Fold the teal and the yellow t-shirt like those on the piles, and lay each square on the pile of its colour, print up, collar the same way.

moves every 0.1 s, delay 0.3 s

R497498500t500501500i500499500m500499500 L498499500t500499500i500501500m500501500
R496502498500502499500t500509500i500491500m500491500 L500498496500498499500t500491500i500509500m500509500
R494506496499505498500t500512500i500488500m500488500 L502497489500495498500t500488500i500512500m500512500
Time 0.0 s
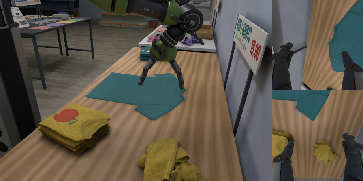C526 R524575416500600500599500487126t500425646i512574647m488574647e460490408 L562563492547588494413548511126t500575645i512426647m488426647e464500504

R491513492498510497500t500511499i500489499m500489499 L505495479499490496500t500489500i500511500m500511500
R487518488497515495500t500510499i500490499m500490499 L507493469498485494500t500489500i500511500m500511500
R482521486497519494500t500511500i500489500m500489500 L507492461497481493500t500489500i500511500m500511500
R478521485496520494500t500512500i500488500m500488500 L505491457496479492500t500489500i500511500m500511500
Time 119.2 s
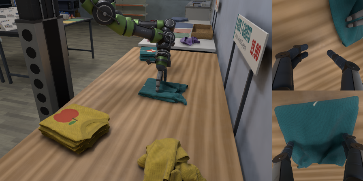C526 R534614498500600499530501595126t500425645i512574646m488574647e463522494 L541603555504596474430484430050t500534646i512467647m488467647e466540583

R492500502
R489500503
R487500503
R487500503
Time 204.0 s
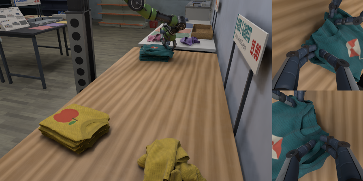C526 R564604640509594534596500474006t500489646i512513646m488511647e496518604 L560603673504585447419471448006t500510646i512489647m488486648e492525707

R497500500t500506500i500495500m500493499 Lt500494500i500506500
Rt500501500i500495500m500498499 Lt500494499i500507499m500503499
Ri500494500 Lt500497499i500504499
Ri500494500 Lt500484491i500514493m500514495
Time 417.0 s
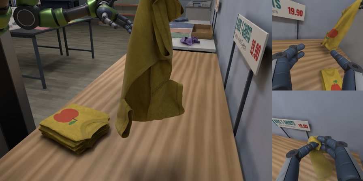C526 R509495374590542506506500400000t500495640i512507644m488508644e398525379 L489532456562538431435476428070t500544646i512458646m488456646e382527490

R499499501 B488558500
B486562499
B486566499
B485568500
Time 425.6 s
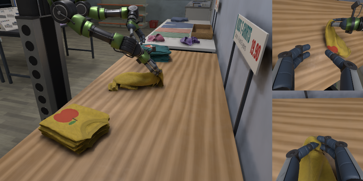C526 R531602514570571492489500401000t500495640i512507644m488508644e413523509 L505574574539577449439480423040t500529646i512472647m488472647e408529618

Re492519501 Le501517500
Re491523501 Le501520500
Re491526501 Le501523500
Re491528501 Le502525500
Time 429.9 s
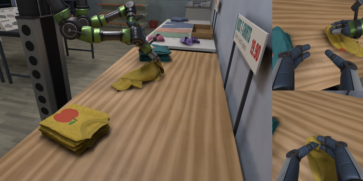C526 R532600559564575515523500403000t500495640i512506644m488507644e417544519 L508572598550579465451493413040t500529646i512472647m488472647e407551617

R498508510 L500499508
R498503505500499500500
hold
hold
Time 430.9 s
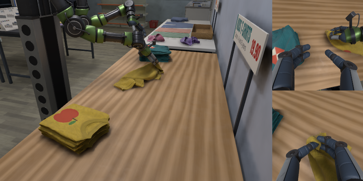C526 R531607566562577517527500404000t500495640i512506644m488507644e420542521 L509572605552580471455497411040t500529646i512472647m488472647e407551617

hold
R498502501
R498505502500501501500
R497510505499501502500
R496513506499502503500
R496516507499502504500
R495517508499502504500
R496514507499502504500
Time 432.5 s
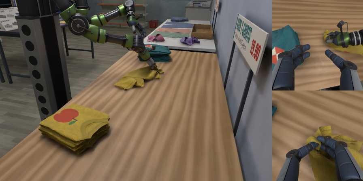C526 R529616570557581514524500403000t500495640i512506644m488507644e424540524 L508572605552580471455497411040t500529646i512472647m488472647e406551617

Rt500515491i500486492m500485492
Rt500498500i500502499m500501499
Rt500481505i500518502m500517502
Rt500476505i500521502m500520502
Rt500478504i500519502m500519502
Rt500490501i500509501m500509501
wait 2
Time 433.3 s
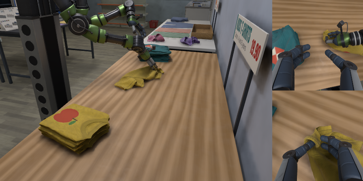C526 R529616570557581514524500403029t500476645i512523646m488523646e424540524 L508572605552580471455497411040t500529646i512472647m488472647e406551617

Rt500501500
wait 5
R497494499
R494488499
R489478498
R484470496
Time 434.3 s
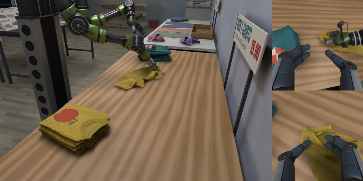C526 R529616570557581514524500403040t500471645i512528647m488528647e423540524 L508572605552580471455497411040t500529646i512472647m488472647e406551617

R480465492501500500500
R479465487502501500500
R479467480503502501500 L499499499
R480470475504502501500
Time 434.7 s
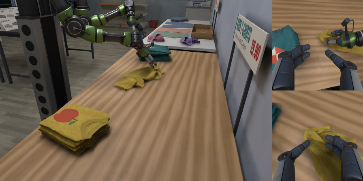C526 R525607569557581514524500403040t500471645i512528647m488528647e416544522 L508572605552580471455497411040t500529646i512472647m488472647e406551617

R480473470504503501500
R481475468505503501500
R482478465505504501500
R484480463505505502500
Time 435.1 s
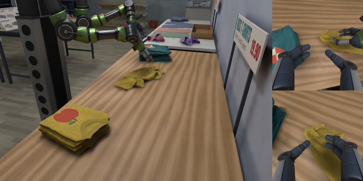C526 R519597562556581516522504402040t500471645i512528647m488528647e407547518 L509572605552580471455497411040t500529646i512472647m488472647e407551617

R485483462504506502500
R487484461504506502500
R488485460504506502500
R489486459504506503500
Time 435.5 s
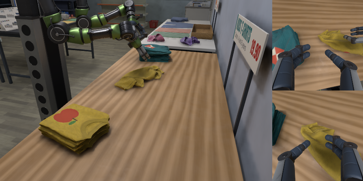C526 R514591551556581518516510402040t500471645i512528647m488528647e400549514 L508572605552580471455497411040t500529646i512472647m488472647e407551617

R490488459503507503500
R490489459503507503500
R491489458503507503500
R491489458503507503500
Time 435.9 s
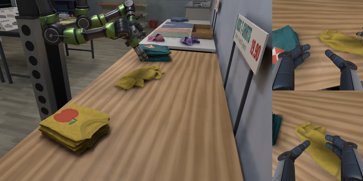C526 R510586537555582517509515402040t500471645i512528647m488528647e395550512 L509572605552580471455497411040t500529646i512472647m488472647e407551617

R493491463502506503500
R494493470502505502500
R496495480
R497497489
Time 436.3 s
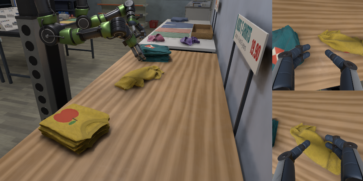C526 R508583524553583516501519402040t500471645i512528647m488528647e394550510 L509572605552580471455497411040t500529646i512472647m488472647e407551617

hold
hold
hold
B502501500
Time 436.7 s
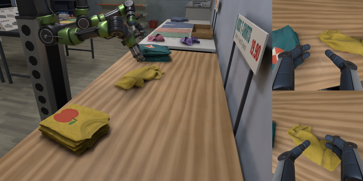C526 R507582519553584516498520402040t500471645i512528647m488528647e393550509 L509572604552580471455497411040t500529646i512472647m488472647e407551617

B509507500
B521516500
B534525499
B543530499
B546533499
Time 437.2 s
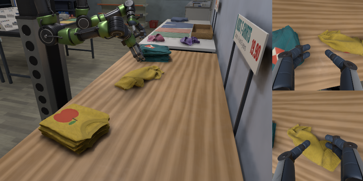C526 R509581519553583516498520402040t500471645i512528647m488528647e398550511 L510571605553580471455498411040t500529646i512472647m488472647e411551619

B543531499
B535525499
B523516500
hold
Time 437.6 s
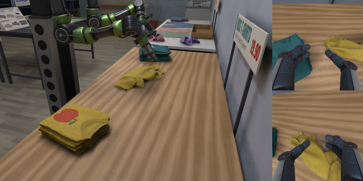C526 R530582527553584515498519402040t500471645i512528647m488528647e419550518 L532572613552580471454497411040t500529646i512472647m488472647e432551626

hold
hold
hold
hold
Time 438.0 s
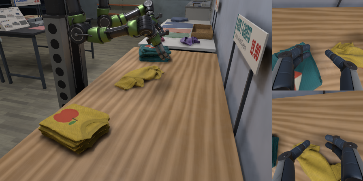C526 R540582530552584515498519402040t500471645i512528647m488528647e425551521 L542572616552580470454497411040t500529646i512472647m488472647e438551628

hold
hold
hold
hold
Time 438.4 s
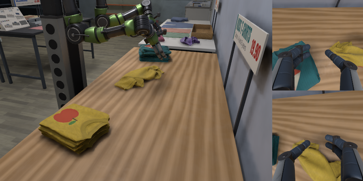C526 R538582529553583516498519402040t500471645i512528647m488528647e425550521 L540572615552580471454497411040t500529646i512472647m488472647e439551628

hold
hold
hold
R499500500i500499500m500499500 L500500499t500499500i500501500m500501500
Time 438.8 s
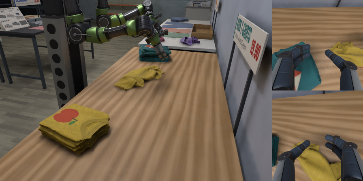C526 R539582530553584515498519402040t500471645i512528647m488528647e425550521 L540572616552580471454497411040t500529646i512472647m488472647e439551628

R496500496t500503499i500497499m500498499 L498501493500500501500t500497500i500502500m500502500
R492501492t500512497i500490498m500490498 L496502484501500503500t500488497i500509498m500509498
R487502485501500500500t500503500i500498500m500498500 L494505472502500505500t500497500i500502500m500502500
R483504480t500511497i500491498m500490498 L493507462503500506500t500489497i500509498m500509498
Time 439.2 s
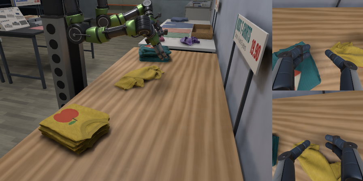C526 R539582530553584515498519402040t500471645i512528647m488528647e425550521 L541572615552580471454497411039t500528646i512472647m488473646e438551628

R480504477502499500500t500497502i500502501m500501501 L492509456503500507500t500504501i500499501m500499501
R480505476i500502501m500502501 L492510454503500507500
R480505477t500494502 L492511454503501507500
R480505477501500501500 L493512454503501507500
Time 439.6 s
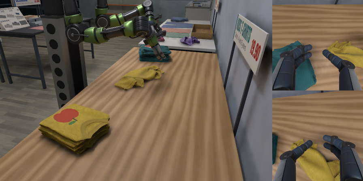C526 R535583525553583516498520402023t500481643i512521645m488520645e422551521 L539574606548584473455497411023t500519644i512479645m488479645e438551629

R480504478501500501500 L493514455503501507500m500499500
R481504478 L494516455502500507500
R481504478501500500500 L494517456502500507500
R481504478501500500500 L494518457502500506500
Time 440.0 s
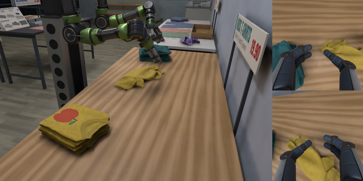C526 R529584517552583518499522402032t500475645i512524647m488524647e419551521 L537578591540588476454496411031t500525645i512477647m488477647e440551630

R482504479 L494520457502500506500
R482504480501499500500 L495521457502500505500
R483504480502499501500 L495522458502501505500
R483504480 L496522459501501505500
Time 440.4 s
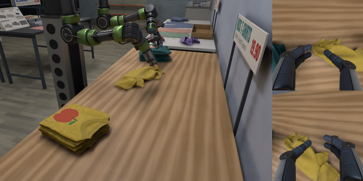C526 R523586510552583519499523403032t500475645i512524647m488524647e416551521 L535584577534592479455496411032t500525645i512477647m488476646e444551629

R483504480 L496523459501501505500
R483504481501500500500 L496523459501500505500
R483504482 L496524460502500505500
R484503483501500500500 L496523461502500504500
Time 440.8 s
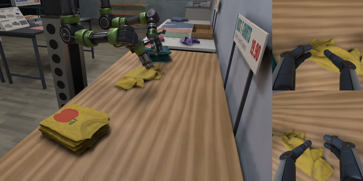C526 R517587503552583521500525403032t500475645i512524647m488524647e416551521 L534591563528594481455495411032t500525645i512477647m488476646e450551626

R486503485 L497521466501500504500
R489502488 L497516474501500503500
R493501493 L498510484
hold
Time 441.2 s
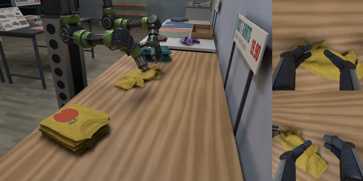C526 R512589497552583522500526403032t500475645i512524647m488524647e415551521 L533600550522596483455495411032t500525645i512477647m488476646e456550621

hold
hold
hold
hold
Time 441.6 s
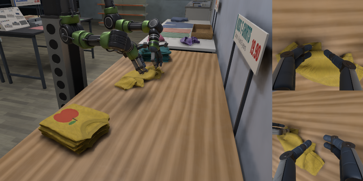C526 R510589494552583522500526404032t500475645i512524647m488524647e415551521 L533603544520597484455495411032t500525645i512477647m488476646e458549619

hold
R500500501 L500499502
hold
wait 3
R499499501 L501504499502501502500t500498500i500502500m500502500
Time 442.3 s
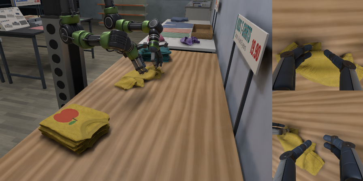C526 R510589494551583522500526403032t500475645i512524647m488524647e415551521 L533603544520597484455494411032t500525645i512477647m488476646e458550619

L503509497504501503500t500495499i500504499m500504499
L506516495508502506500t500499500i500502500m500501500
L507521493511503508500i500499500m500499500
L508525492513504509500
L507527492514504509500
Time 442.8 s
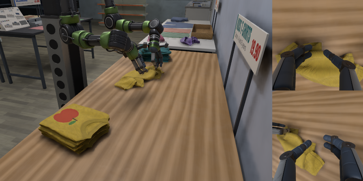C526 R510589495551583522500526403032t500475645i512524647m488524647e415551521 L533605544518597486455496411027t500522645i512479646m488478646e462549616

L503527494512504508500
L498526497509503506500
L493521501504501503500
L491515504501500500500
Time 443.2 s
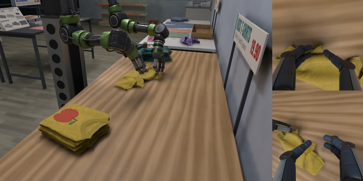C526 R510589495551583522500526403032t500475645i512524647m488524647e415551521 L536613541508600500451504413029t500524645i512477646m488477646e473544607

L492508504
L495503503499500499500
hold
Lt500501501
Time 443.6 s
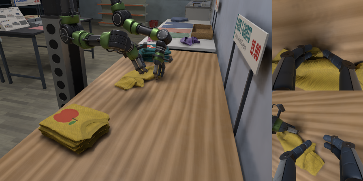C526 R510589494551583522500526403032t500475645i512524647m488524647e415551521 L534620541504600505449506414029t500523645i512477646m488477646e474543606

hold
Lt500502501m500500501
hold
hold
Lt500503501
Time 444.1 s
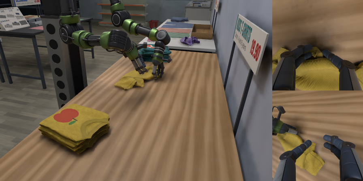C526 R510589495551583522500526403032t500475645i512524647m488524647e415551521 L534620541505600504449506414029t500523645i512477646m488477647e473543606

hold
L499502501
Lt500503501
Lt500501501i500501500m500502500
L499502502t500496500i500505500m500505500
L499503503t500495500m500505500
L499503504t500495500i500505500m500505500
L499503504t500495500i500505500m500505500
L499503505t500495500i500505500m500505500
L499503505t500495500i500505500m500505500
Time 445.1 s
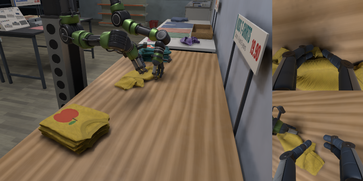C526 R510589495551583522500526403032t500475645i512524647m488524647e415551521 L534620542505600504449506414021t500519645i512482646m488481647e473543606

L499503505t500495500i500505500m500505500
Lt500495500i500505500m500504500
L498503505t500495500i500505500m500504500
Lt500495500i500505500m500504500
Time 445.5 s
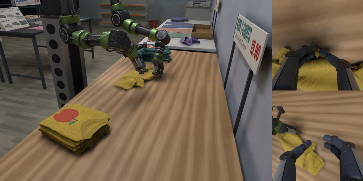C526 R510589495551583522500526403032t500475645i512524647m488524647e415551521 L534620542505600504449506414010t500514645i512488647m488487646e473543606

L499503505t500495500i500505500
L499502505t500495500i500505500m500503501
L499503505t500495500i500506500m500503501
L499503505t500494500i500506500m500504501
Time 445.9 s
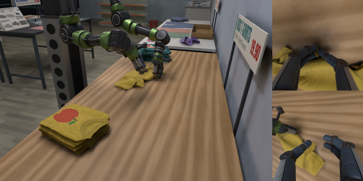C526 R510589495551583522500526403032t500475645i512524647m488524647e415551521 L534620543505600504449506414000t500509646i512493647m488490646e473544607

L498503505t500499499i500506499m500505500
Lm500506500
L498504504t500488495i500510496m500507497
Lt500475487i500518490m500515492
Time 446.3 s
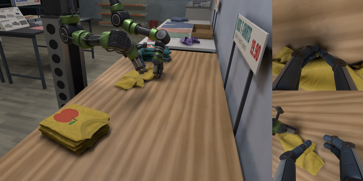C526 R510589494552583522500526403032t500475645i512524647m488524647e415551521 L534620544505600504449506414000t500508647i512496648m488493647e473544607

Lt500465477i500526483m500523486
Lt500465476i500527482m500525485
Lt500468477i500523485m500525486
Lt500469478
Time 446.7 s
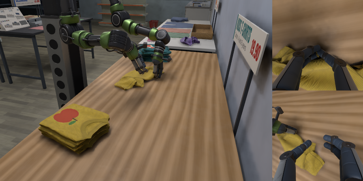C526 R510589495551583522500526403032t500475645i512524647m488524647e415551521 L534620544505600504449506414000t500505645i512502646m488494646e473544608

Li500521486
hold
L499501502499500500500
L499497503498500499500
L499492505497500498500
L499485506495500496500
L500479507493500495500
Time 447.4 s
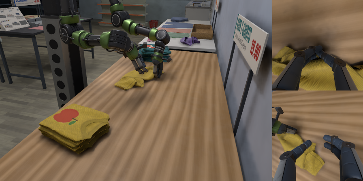C526 R510589495551583522500526403032t500475645i512524647m488524647e415551521 L534620544505600504449506414000t500504645i512503645m488494646e472544608

L500475507492500494500
L500475507492500494500
L500479507493500495500
L501484505495500496500
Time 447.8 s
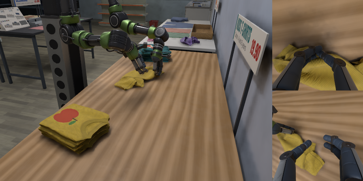C526 R510589495551583522500526404032t500475645i512524647m488524647e415551521 L534615546510599497450503414000t500504644i512503645m488494646e467547612

L500491503
hold
L499498501
hold
